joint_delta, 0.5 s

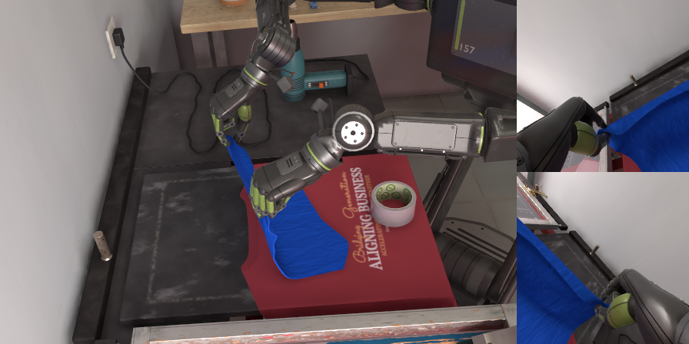R joints 80 67 -81 113 45 -77 76, 522 -350 151, 10 -3 -99, 90 -43 10, 0, tips 16 39 123, 16 57 124, 7 45 62, -10 43 56, -22 42 51. L joints 88 3 -85 58 -118 45 -149, 662 -112 194, 21 -14 -97, -80 54 -26, 0, tips 15 -40 123, 16 -57 125, 7 -45 63, -10 -43 56, -22 -42 51. Torso joints 397. Camera 1164 428 946, -50 -55 -66, -68 72 -8

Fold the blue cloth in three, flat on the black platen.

R468477459418424597518500t501510496i502489496m500500500r500500501l500500500 L462422466335518370447500t502490496i502510496m500500500r500501500l501501501
